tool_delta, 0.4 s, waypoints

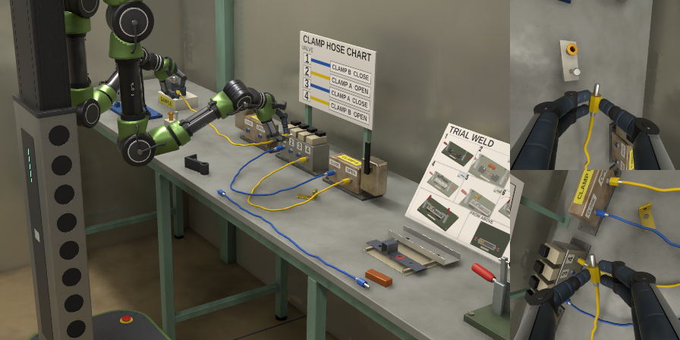R 91 813 2522, 51 84 18, -41 42 -81, 10, tips 0 -14 144, 12 13 146, -12 13 146. L -295 815 3069, 38 86 35, 80 -49 34, 10, tips 0 13 144, 12 -14 147, -12 -14 146. Base. Camera 976, 0 35 94, 100 0 0

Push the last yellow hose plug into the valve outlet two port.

R438469465502493457490t500525487i500475488m500476487 L364535465500494559490t500475487i500526487m500526486
